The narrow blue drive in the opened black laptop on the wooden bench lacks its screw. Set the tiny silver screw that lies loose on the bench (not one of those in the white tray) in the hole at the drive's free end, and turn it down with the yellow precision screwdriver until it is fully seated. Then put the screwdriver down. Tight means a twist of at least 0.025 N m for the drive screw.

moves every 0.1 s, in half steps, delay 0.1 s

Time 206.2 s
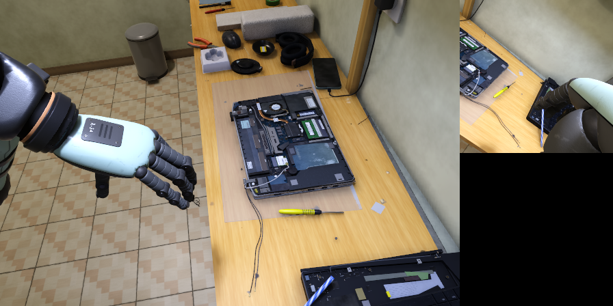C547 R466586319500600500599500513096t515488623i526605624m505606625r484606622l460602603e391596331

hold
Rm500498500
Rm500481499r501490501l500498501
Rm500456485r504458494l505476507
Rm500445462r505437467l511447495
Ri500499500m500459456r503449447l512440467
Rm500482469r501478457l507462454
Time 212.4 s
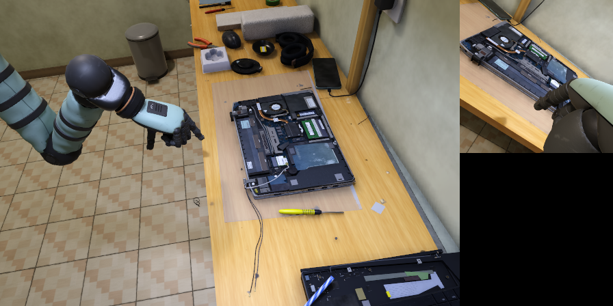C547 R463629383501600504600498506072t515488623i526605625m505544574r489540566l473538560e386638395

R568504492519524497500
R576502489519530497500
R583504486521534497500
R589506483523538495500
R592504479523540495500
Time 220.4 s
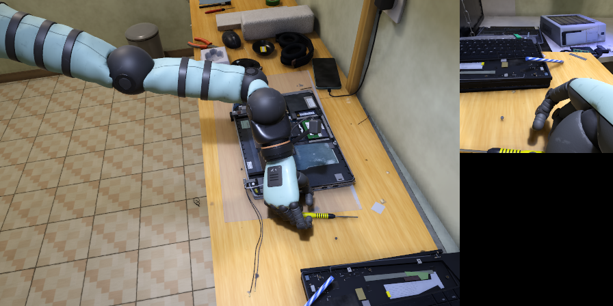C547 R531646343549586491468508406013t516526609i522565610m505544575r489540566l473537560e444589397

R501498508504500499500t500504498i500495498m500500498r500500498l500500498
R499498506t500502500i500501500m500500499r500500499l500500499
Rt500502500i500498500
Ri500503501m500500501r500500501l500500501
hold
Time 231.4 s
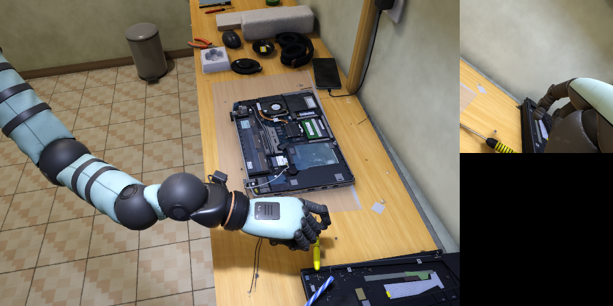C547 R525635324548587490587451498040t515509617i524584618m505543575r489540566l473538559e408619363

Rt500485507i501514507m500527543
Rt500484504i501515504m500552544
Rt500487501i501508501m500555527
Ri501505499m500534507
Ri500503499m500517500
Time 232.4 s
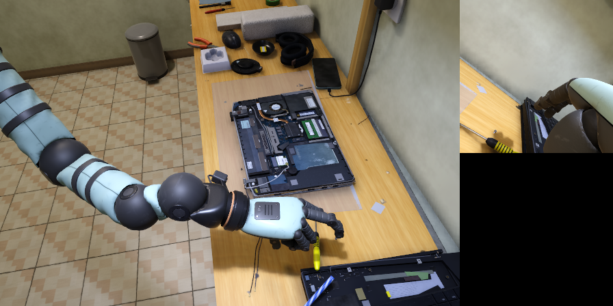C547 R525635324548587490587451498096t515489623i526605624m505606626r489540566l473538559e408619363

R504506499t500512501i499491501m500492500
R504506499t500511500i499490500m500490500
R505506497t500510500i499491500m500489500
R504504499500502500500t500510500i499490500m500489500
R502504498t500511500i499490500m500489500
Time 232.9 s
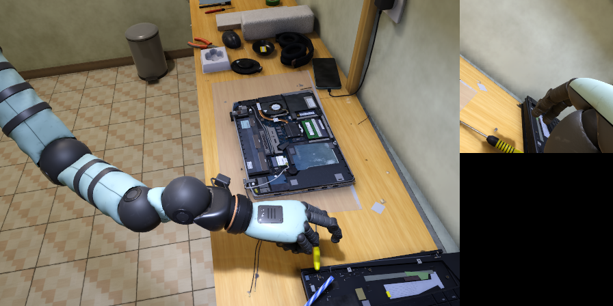C547 R527637324548587490587451497069t515507625i524590626m505591625r489540566l473538559e408619363

R502506498t500511500i499489500m500489500
R505506497t500511500i499490500m500489500
R504506499t500509500i499489500m500489500
R504506499t500509500i499489500m500489500
R502506498t500502500i499495500m500495500
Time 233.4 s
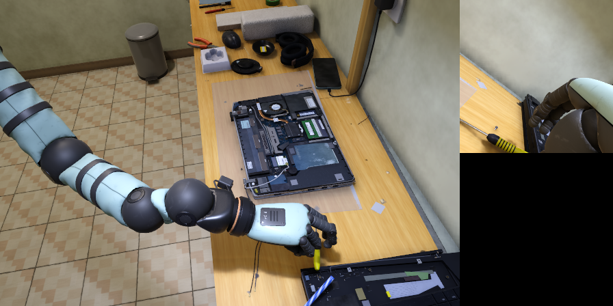C547 R528639323548587490587451497036t515522625i523573626m505574626r489540566l473538559e409618362

R504506499t500503500i500495500m500495500
R504506499500502500500t500503499i500497499m500498499
R504504499t501513497i499492498m500493498r500500498l500500499
R502506498t500502500i500499500m500498500r500500501l500500501
R502506498t500506499i500497500m500497500r500500499l500500499
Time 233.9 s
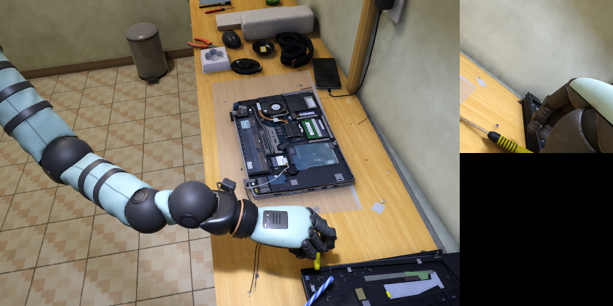C547 R529640323548587489587451496019t516531623i522565624m505566624r489540565l473538559e410618363

R504506499t499495501i500503501m500501501r500500501l500500501
R504508499
R505508497
R507510497
R507510497
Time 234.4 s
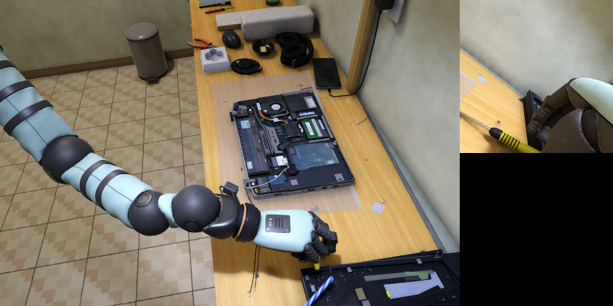C547 R530642322548587489587452496025t515527624i522568625m505567625r489540566l473538560e411617362

R505508497
R505508497
R504506499
R502504498
hold
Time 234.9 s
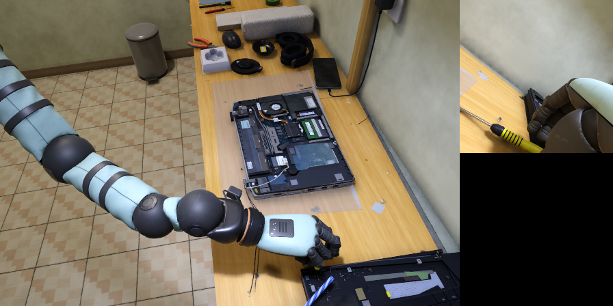C547 R531644321548587489587451496026t515527624i522568625m505567625r489540566l473538560e411616362

hold
hold
Rt500501500i500498500m500498500
Rt500505500i500495500m500495500
hold
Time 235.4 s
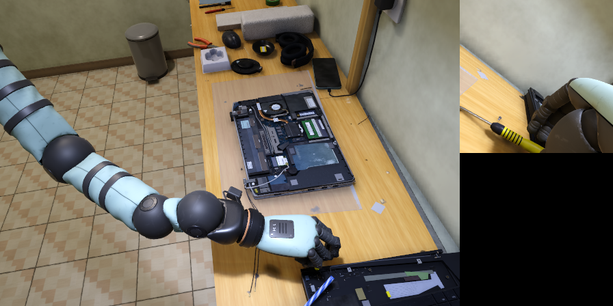C547 R531644321548587489587451496022t515528624i522566625m505565625r489540566l473538560e411616362

Ri500495500m500495500
Rt500503500i500495500m500495500
Rt500503500i500495500m500495500
Rt500503500i499495500m500495500
Rt500504500i499494500m500495500
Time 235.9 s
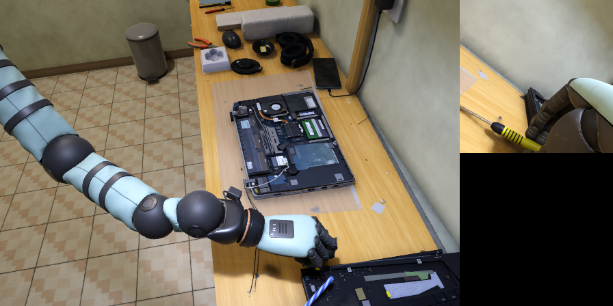C547 R531644321548587489587451496009t515533624i521558626m505558626r489540566l473538560e411616362

Rt500502500i499494500m500499500
Ri500498499m500498499
R500502500t501508498i500497498m500496498r500500499l500500498
Rt502513496i500495497m500493497r500500497
Rt502515495i499493497l500500497
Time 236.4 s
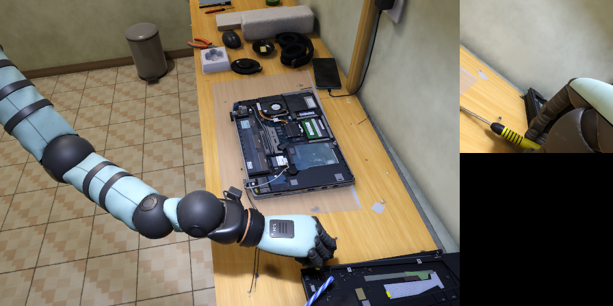C547 R531644321548587489587451496006t515535624i521556625m505556626r489540565l473538558e411616362

Ri499492497m500492496r500500497
Rr500500497l500500498
Rl500500498
Rr500500497l500500498
hold
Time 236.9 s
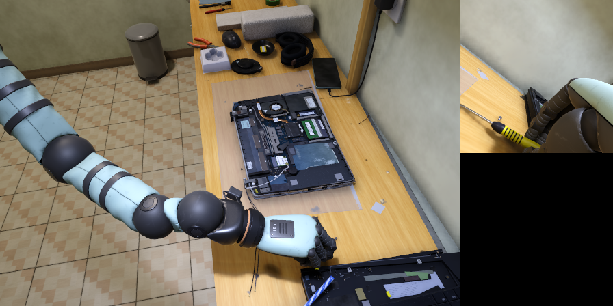C547 R531644321548587489587451496006t515535624i521556625m505556625r489540560l473538555e411616362

R500494500t501514495m500493497r500501497l500501498
R500488500
R500482500
R500478500r500501498l500501498
R500472500
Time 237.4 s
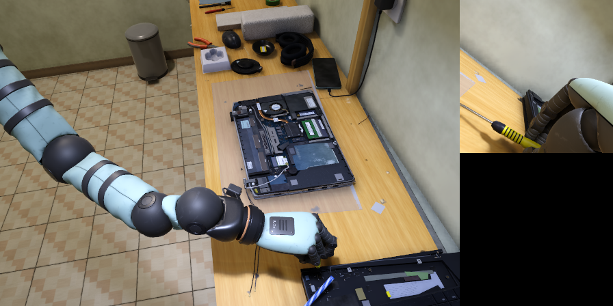C547 R531641321548587489587451496006t515535624i521556625m505556625r488541557l473539553e412616361

R500472500
R500482500
hold
hold
hold
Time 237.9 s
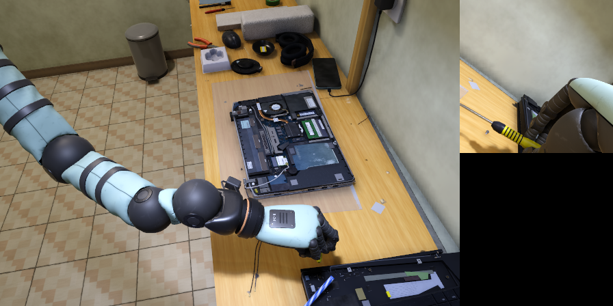C547 R531637321548587489587452496006t515535624i521556625m505556625r488542556l472539552e412616361

Rt502522491i499487495m500488494r500501501l500501500
Rt504533484i498481492m500483491
Rt504534483m500483490r500501500
Rt505534483
Rl500500499
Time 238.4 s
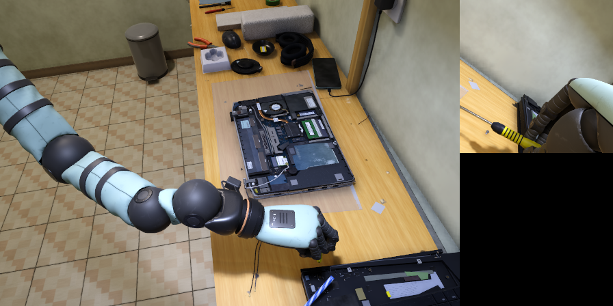C547 R531637321548587489587451496004t514536624i521555625m505555625r488543556l472540552e412615361

hold
R502498500496500499500
R507482505484496498500
R512468512474492498500
R514462514468490497500
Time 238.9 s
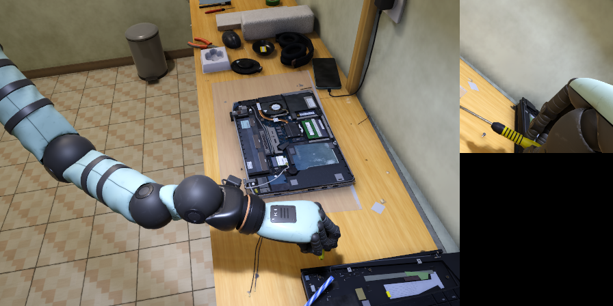C547 R532633322549585481587451505004t514536624i521555625m505555625r488543556l472540551e413616363

R514464512466490497500
R514470514466490499500
R514474512466490499500
R512478512466492497500
R510480512466492497500
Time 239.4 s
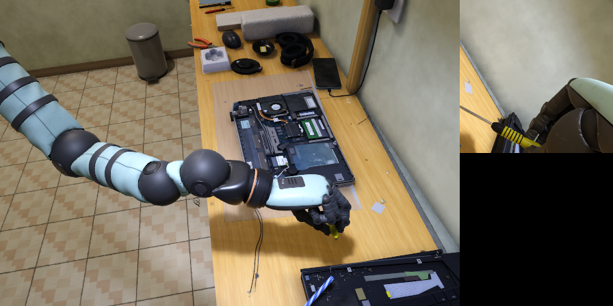C547 R536625325554574460584454528004t514536624i521555625m505555625r488543556l472540551e414617367

R510484514466492499500
R510482512466492499500
R508484511466494499500
R508488511466494499500
R508490513466494499500
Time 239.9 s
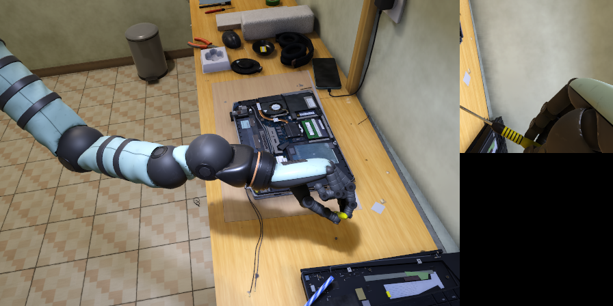C547 R539620327558557442581466547004t514536624i521555625m505555625r488543556l472540551e415618371

R508490513464496499500
R506492513464496501500
R506494513465496501500
R504502513465496501500
R502514514465496501500
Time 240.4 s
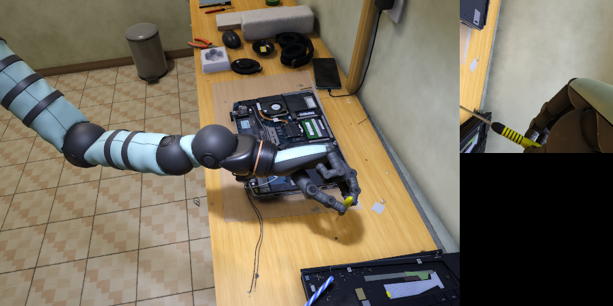C547 R541617330560535428579485559004t514536624i521555626m505555625r488543556l472540551e414620376

R502526514465498501500
R502530512467498501500
R501522508480498501500
hold
hold
